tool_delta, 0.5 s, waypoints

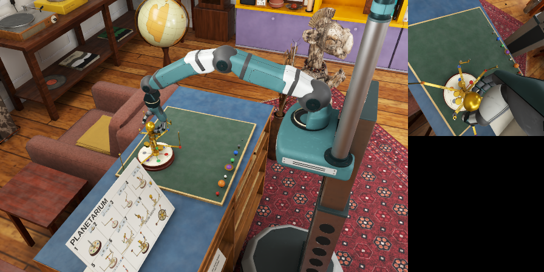R -287 1016 1242, -60 80 7, 79 60 -9, 49, tips 16 15 125, 24 79 125, 6 78 125. Base. Camera 1241, -3 66 75, 100 4 0

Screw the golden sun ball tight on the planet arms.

R501497497500464453501t499500500i500501500m500501501 B500500500
